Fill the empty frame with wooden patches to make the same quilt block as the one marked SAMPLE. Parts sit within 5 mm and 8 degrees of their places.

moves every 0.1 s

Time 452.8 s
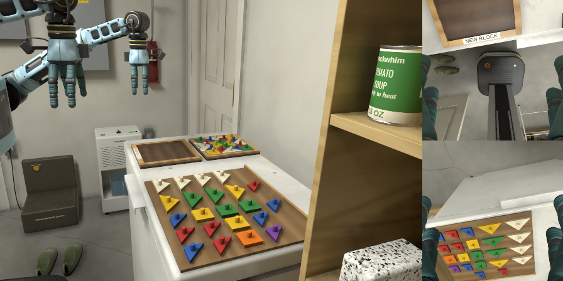C519 R417539439500600500482500598112t519434631i519566631m481566631r481434631e360509393 L439549531500600500518500402111t519566631i519434631m481434631r481566631e369522545

R498499501 L498500501
R498497501 L498497501e500500499
R499490501e501491501 L498491501e501493500
R499481501e501482501 L497482501e501483500
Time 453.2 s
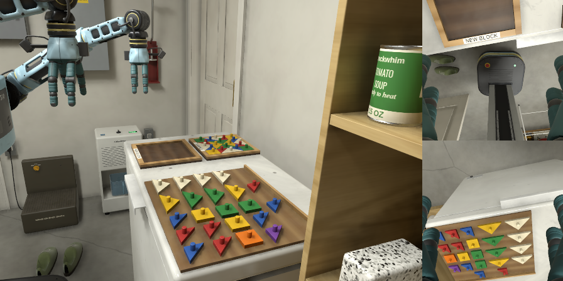C519 R417537439500600500482500598112t519434631i519566631m481566631r481434631e360508393 L440547531500600500518500402111t519566631i519434631m481434631r481566631e369521545

R498472501e501475502 L497473501e502481496
R498466501e501471503 L497466501e506485487
R498467501e501470503 L498467501e505482489
R499468501e502470503 L498468501e504480492
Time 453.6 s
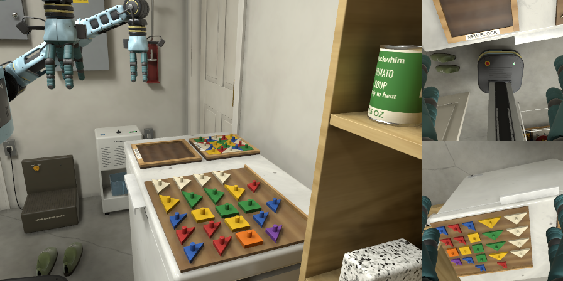C519 R417527439500600500482500598112t519434631i519566631m481566631r481434631e360500394 L439537531500600500518500402111t519566631i519434631m481434631r481566631e370515542

R499470501e502471501 L498472501e502474498
R499474501e502472500 L498475501e498467506
R498481501e501477498 L498482502e496465512
Le496477510
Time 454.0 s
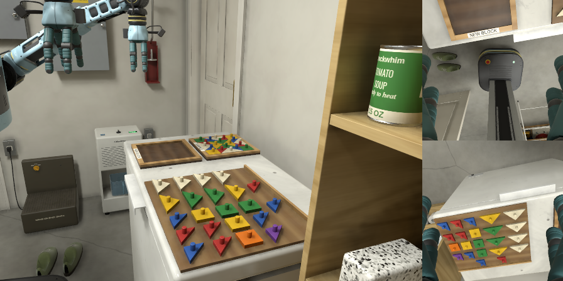C519 R417520439500600500482500598112t519434631i519566631m481566631r481434631e360491393 L440529531500600500518500402111t519566631i519434631m481434631r481566631e370505543

hold
R499498501
hold
L497499501
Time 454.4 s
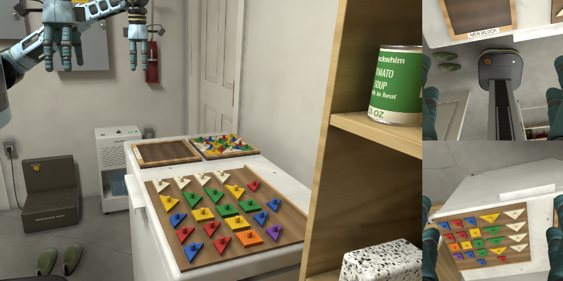C519 R417519439500600500482500598112t519434631i519566631m481566631r481434631e360489393 L440529531500600500518500402111t519566631i519434631m481434631r481566631e369502545

hold
hold
B502497499
B506491498
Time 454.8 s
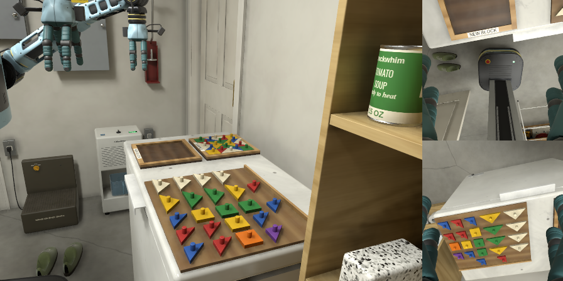C519 R417519438500600500482500598112t519434631i519566631m481566631r481434631e360489393 L440528530500600500517500402111t519566631i519434631m481434631r481566631e370501545

B510483497
B515475495
B519468493
B523463492
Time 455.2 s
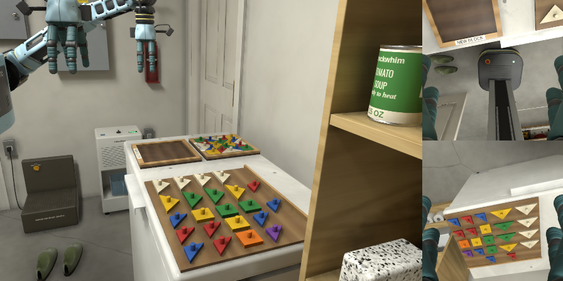C519 R426519426500600500484500599112t519434631i519566631m481566631r481434631e367489383 L450529518500600500516500401111t519566631i519434631m481434631r481566631e378502535

B526458491
B528452490
B531448489
B533445489
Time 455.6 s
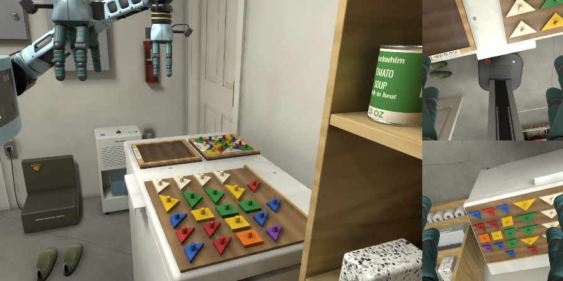C519 R440519403500600500487500599112t519434631i519566631m481566631r481434631e380489363 L467529494500600500513500401111t519566631i519434631m481434631r481566631e395502514

B534443488
B535441487
B536440487
B535441488
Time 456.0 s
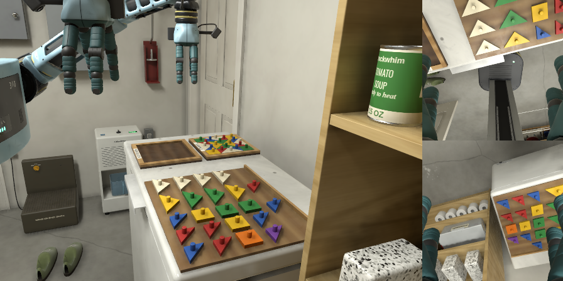C519 R457519375500600500491500600112t519434631i519566631m481566631r481434631e394489337 L487529464500600500509500400111t519566631i519434631m481434631r481566631e416502488

B534443488
B533445488
B532448489
B529452490
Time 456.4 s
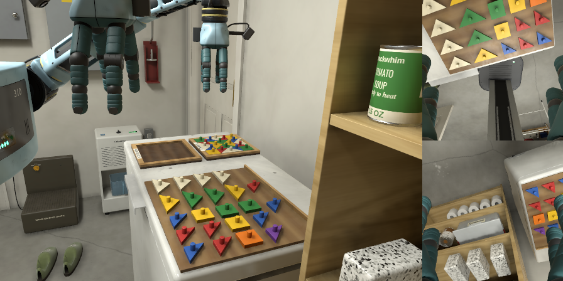C519 R471519348500600500494500600112t519434631i519566631m481566631r481434631e408489313 L505529437500600500505500400111t519566631i519434631m481434631r481566631e435501463

B526456491
B523462492
B519468493
B515475494
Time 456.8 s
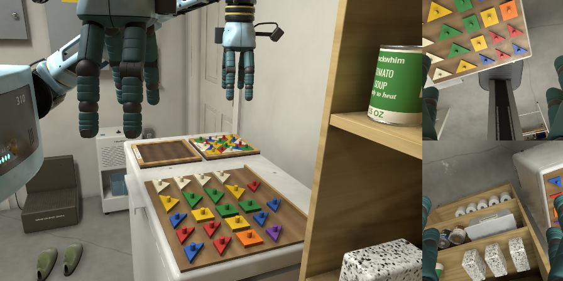C519 R480519330500600500497500600112t519434631i519566631m481566631r481434631e416489295 L516529418500600500503500400111t519566631i519434631m481434631r481566631e447501444

B511482496
B507489498
hold
hold
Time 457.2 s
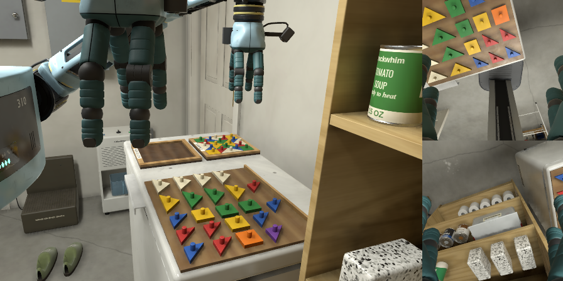C519 R482519326500600500497500600112t519434631i519566631m481566631r481434631e419489289 L519529413500600500502500400111t519566631i519434631m481434631r481566631e451501439

hold
hold
hold
hold
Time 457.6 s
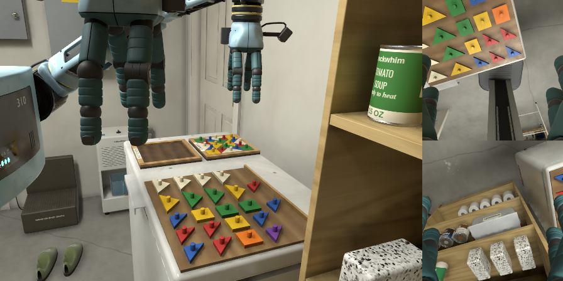C519 R482519326500600500497500600112t519434631i519566631m481566631r481434631e419489290 L518529414500600500502500400111t519566631i519434631m481434631r481566631e451502438

hold
hold
hold
hold
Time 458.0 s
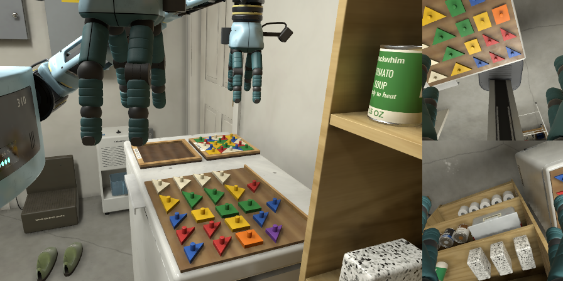C519 R482519326500600500497500600112t519434631i519566631m481566631r481434631e419489289 L518529414500600500502500400111t519566631i519434631m481434631r481566631e451501438

hold
Lt500499500i500501500m500501500r500499500
L499500503t500488500i500512500m500512500r500488500
L499501505500501498500
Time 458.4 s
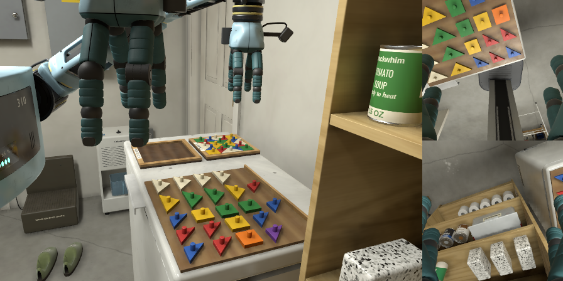C519 R482519326500600500497500600112t519434631i519566631m481566631r481434631e419489290 L518529413500600500502500400109t519563631i519437631m481437631r481563631e451502438

L501504510500502496500t500489500i500511500m500511500r500489500
L504508515499502494500t500489500i500511500m500511500r500489500e496487532
L507516520499504492500t500489500i500511500m500511500r500489500e497489541
L509523523499505490500t500489500i500511500m500511500r500489500e497493548
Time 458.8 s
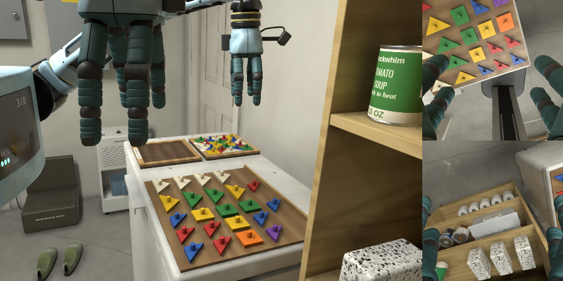C519 R482519326500600500497500600112t519434631i519566631m481566631r481434631e419489289 L520532418506600500499500400076t519545631i519453632m481453632r481547631e449498447

L510530525499505489500t500489500i500511500m500511500r500489500e497497551
L510536526499506488500t500489500i500511500m500511500r500489500
L510542526498506488500t500489500i500511500m500511500r500489500
L510547526498506488500t500488500i500511500m500511500r500489500e498512547
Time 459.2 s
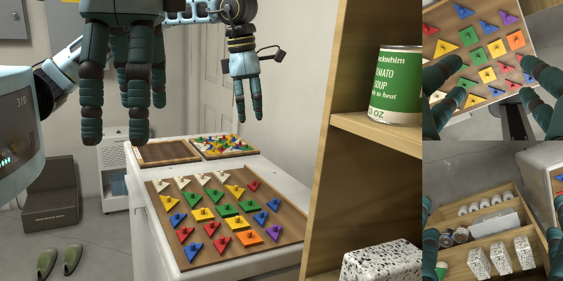C519 R482519326500600500497500600112t519434631i519566631m481566631r481434631e419489289 L524544427519598499493500400050t519532631i519465632m481465632r481535632e447497463

L510551526498506488500t500488500i500512500m500512500r500488500e499517544
L510555527498506488500i500512500m500512500r500488500e499521541
L510558527498506488500t500494499i500506499m500506499r500494499e500527540
L510561526498505489500i500506499m500506499r500494499e501530537
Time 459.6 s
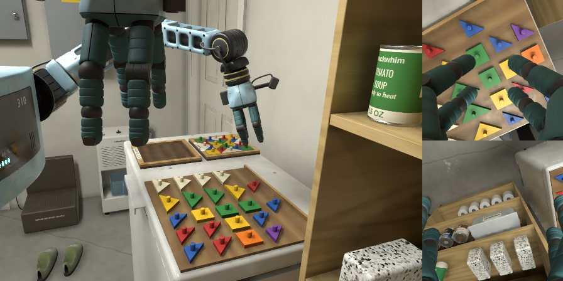C519 R482519326500600500497500600112t519434631i519566631m481566631r481434631e419489289 L528562435532595496487500401028t519521631i519476631m481476631r481524631e446503477

L509557524498505490500t500496499i500505499m500505499r500495499e502533533
L507551520498504491500t500495499i500507498m500507498r500493498e501531527
L505539515498503493500t500499500i500502500m500502500r500498500
L503527510499502495500t500497500i500506499m500506499r500494499
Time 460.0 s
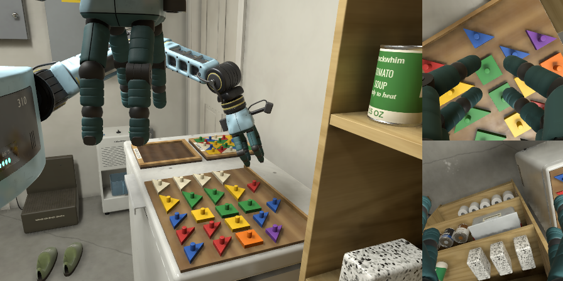C519 R482519326500600500497500600112t519434631i519566631m481566631r481434631e419489289 L531577441539592493483500401019t519517630i519482630m481482630r481519630e446512486

L501515506t500502501i500499501m500499501r500501501
hold
hold
hold
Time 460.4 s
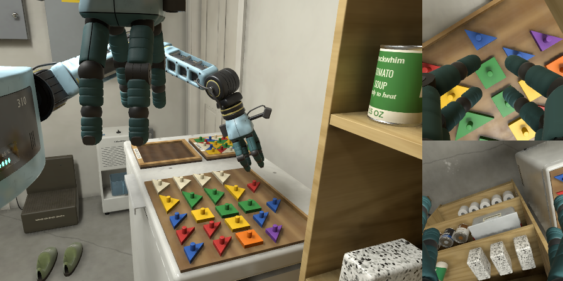C519 R482519326500600500497500600112t519434631i519566631m481566631r481434631e419489290 L531581442541591493482500402022t519519631i519481631m481481631r481519631e446514488

hold
hold
hold
L498499500
L498498500
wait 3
L499503501
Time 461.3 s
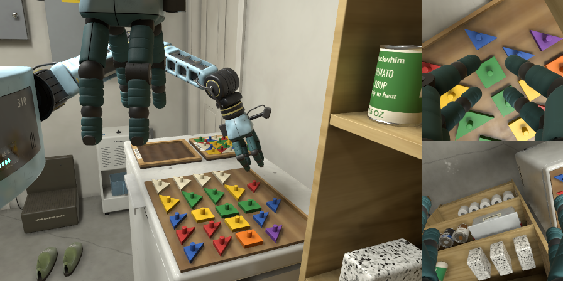C519 R482519326500600500497500600112t519434631i519566631m481566631r481434631e419489290 L531580442541591493482500402022t519519631i519481631m481481631r481519631e446514488

L500508501
L502521501
L504532501
L506540501e511525498
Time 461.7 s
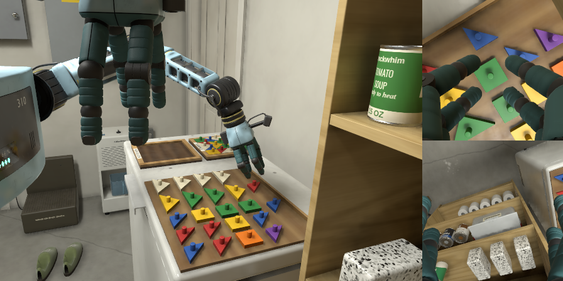C519 R482519326500600500497500600112t519434631i519566631m481566631r481434631e419489290 L532588443541591493482500402022t519519631i519481631m481481631r481519631e447516488

L506543502
L504536501
L503526501
L501514500
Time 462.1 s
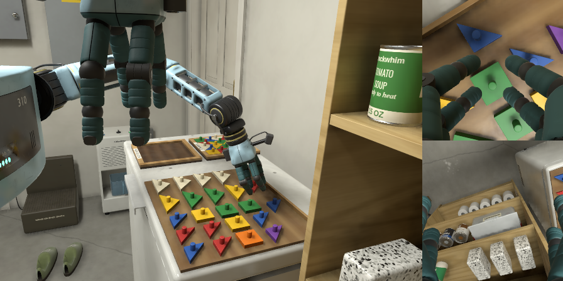C519 R482519326500600500497500600112t519434631i519566631m481566631r481434631e419489289 L534599443541591492482500402022t519519631i519481631m481481631r481519631e450523487

hold
L499502500
hold
hold
hold
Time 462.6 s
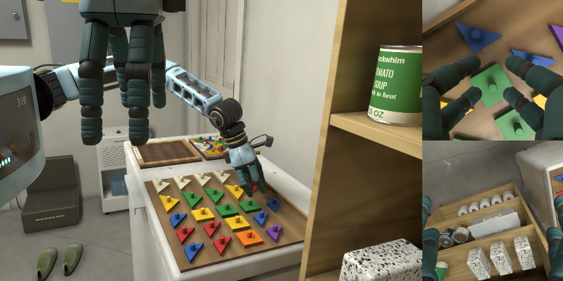C519 R482519326500600500497500600112t519434631i519566631m481566631r481434631e419489289 L534600443541591493482500402022t519519631i519481631m481481631r481519631e451524487

L499508501
L499516501
L499522501
L499521500
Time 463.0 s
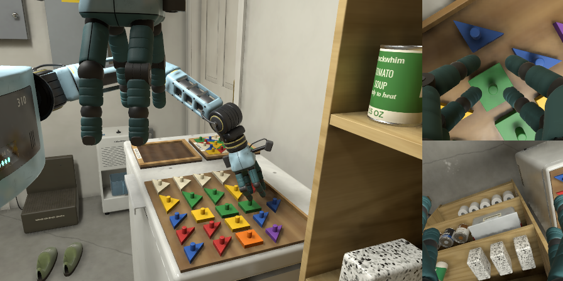C519 R482519326500600500497500600112t519434631i519566631m481566631r481434631e419489289 L534604443541591493482500402022t519519631i519481631m481481631r481519631e451526486

L499515500
hold
hold
Lt500495500i500505500m500505500r500495500
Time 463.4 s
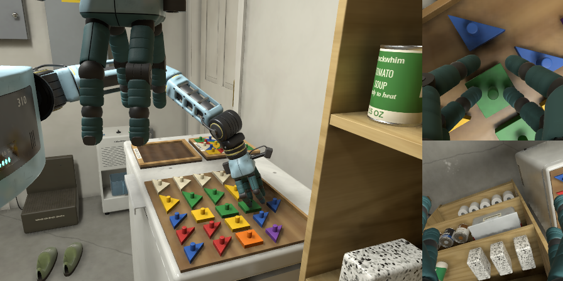C519 R482519326500600500497500600112t519434631i519566631m481566631r481434631e419489289 L535608443541591493482500402022t519519631i519481631m481481631r481519631e452528486

hold
Lt500495500i500505500m500505500
Lt500495500i500505500m500505500r500495500
Lt500495500i500505500m500505500r500495500
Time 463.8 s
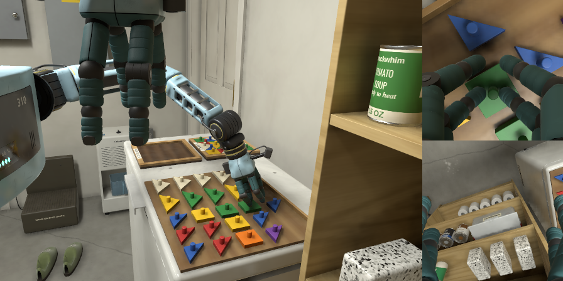C519 R482519326500600500497500600112t519434631i519566631m481566631r481434631e419489289 L535608443541591493482500402012t519514631i519486631m481486631r481515631e452528486

Lt500495500i500505500m500505500r500495500
Lt500495500i500505500m500500499r500501500
Lt500495500i500505500m500500499r500501500
L499499500t500495500i500505500
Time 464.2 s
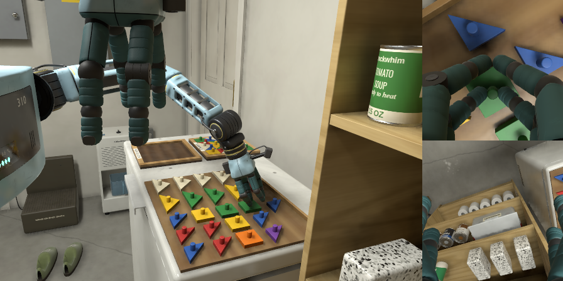C519 R482519326500600500497500600112t519434631i519566631m481566631r481434631e419489289 L535608443541591493482500402000t519507631i519492631m481487631r481514632e452528486

L499493500t500498499i500502499m500504499r500495498
L498486500t500497498i500505497m500508498r500491497
L498479500t500498498i500504497m500506498r500493498
L498477500
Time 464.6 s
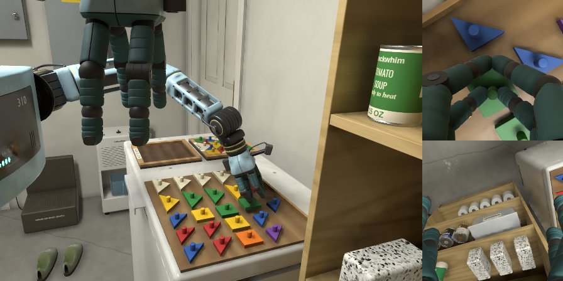C519 R482519326500600500497500600112t519434631i519566631m481566631r481434631e419489289 L534605443541591493482500402000t519506631i519493631m481488631r481512631e451527486

L499482500m500505498
Li500503499
hold
hold
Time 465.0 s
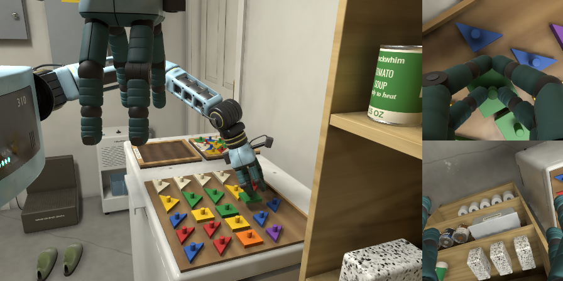C519 R482519326500600500497500600112t519434631i519566631m481566631r481434631e419489289 L534600443541591493482500402000t519506630i519493630m481488631r481512631e451525487

hold
hold
L497491504
L494484510
L488482523
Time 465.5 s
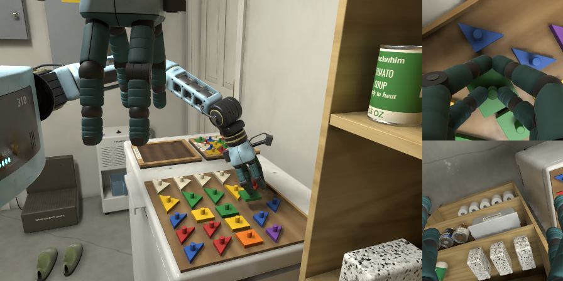C519 R482519326500600500497500600112t519434631i519566631m481566631r481434631e419489289 L534598444542591493482500402000t519506630i519493630m481488631r481512631e450524488

L480485537
L473489553
L467492565500499500500
L464496573
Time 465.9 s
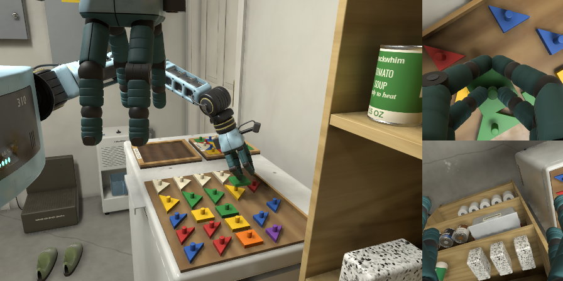C519 R482519326500600500497500600112t519434631i519566631m481566631r481434631e419489289 L526594458542590493482500402000t519506630i519493630m481488631r481512631e439523500

L462498575e443525547
L461500576500499501500e441528541
L461500577e439527534
L461500578500498501500e441524526
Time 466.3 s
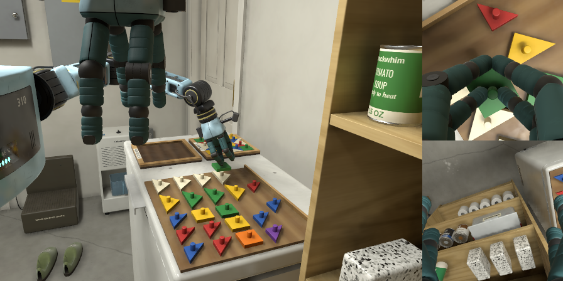C519 R482519326500600500497500600112t519434631i519566631m481566631r481434631e419489289 L514593482542590493483500401000t519506630i519493630m481488631r481512631e420531513

L461500577e443523520
L461501577
L461502577
L460505578501499500500
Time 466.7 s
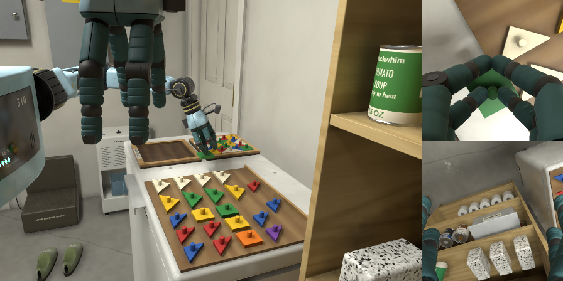C519 R482519327500600500497500600112t519434631i519566631m481566631r481434631e419489290 L501594507542590492484499401000t519506630i519493630m481488631r481512631e401539518

L461508576
L464512569501498500500
L469513559
L477513544e488509499
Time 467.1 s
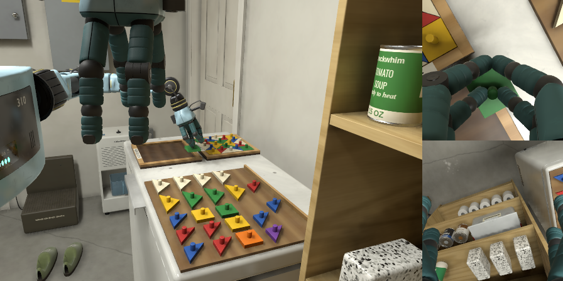C519 R482519327500600500497500600112t519434631i519566631m481566631r481434631e419489290 L489597529543590493485499401000t519506630i519493630m481488631r481512631e390543518

L484512530
L491508517
hold
hold
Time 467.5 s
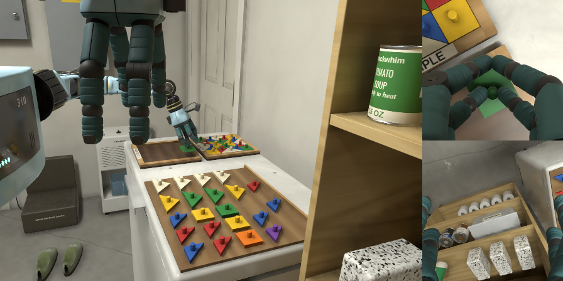C519 R482519327500600500497500600112t519434631i519566631m481566631r481434631e419489290 L485600537542590494486500401000t519506630i519493630m481488631r481512631e388545518

hold
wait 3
L499499498
hold
hold
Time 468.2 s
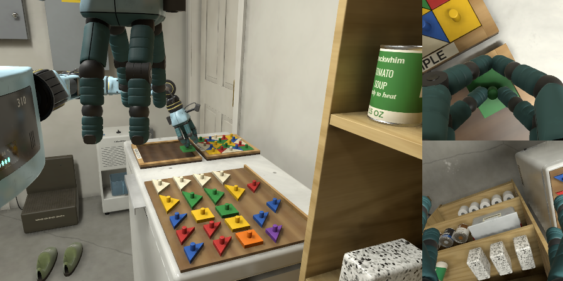C519 R482519327500600500497500600112t519434631i519566631m481566631r481434631e419489290 L485600537542590494486500401000t519506630i519493630m481488631r481512631e388545518

L499498498
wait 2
L499499499
L499500499
L499504500
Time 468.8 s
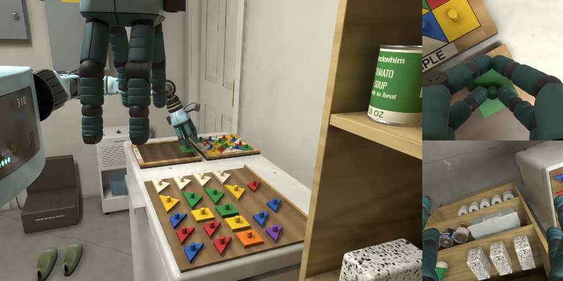C519 R482519327500600500497500600112t519434631i519566631m481566631r481434631e419489290 L485600537542590494486500401000t519506630i519493630m481488631r481512631e388545518

L499508500
L499512500
L499513500
L499512500
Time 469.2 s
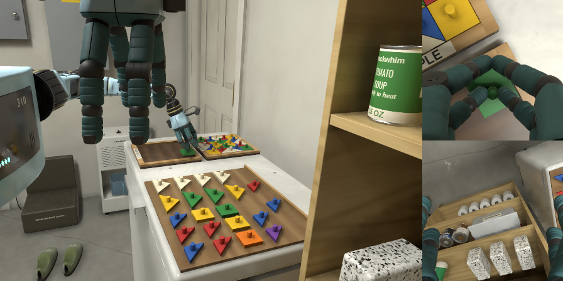C519 R482519327500600500497500600112t519434631i519566631m481566631r481434631e419489290 L485604537542591494486500401000t519506630i519493630m481488631r481512631e388545518

L499510499
L500508498
L501506498
L501504498
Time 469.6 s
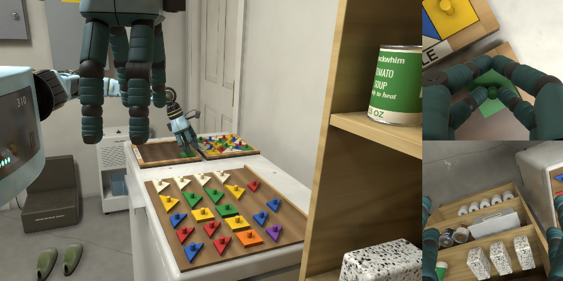C519 R482519327500600500497500600112t519434631i519566631m481566631r481434631e419489290 L485607537542590494486500401000t519506630i519493630m481488631r481512631e389545518

hold
L500501499
hold
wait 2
L499499499t500500499i500502499m500504499r500495498
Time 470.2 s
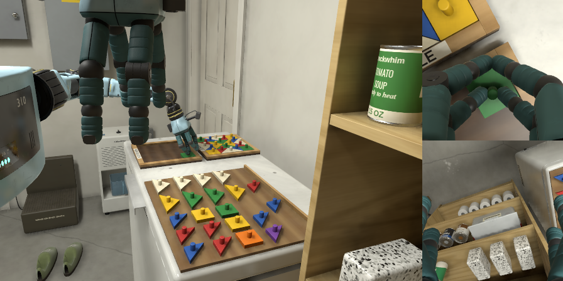C519 R482519327500600500497500600112t519434631i519566631m481566631r481434631e419489290 L485608537542590494486500401000t519506630i519493630m481488631r481512631e390544518

Lt500505500i500496500m500499499r500500499
Lt500511501i500490501m500494500r500505500
L499497499t500512501i500488501m500493500r500507500
L499492499m500494500r500507500
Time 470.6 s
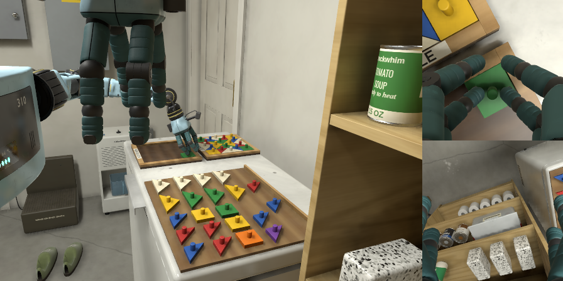C519 R482519327500600500497500600112t519434631i519566631m481566631r481434631e419489290 L485607537542590494486500401017t519517631i519484631m481483631r481517631e390545518

L499486499500501500500r500504500
L498479495500502501500
L496473488500504501500
L491472473500510500500
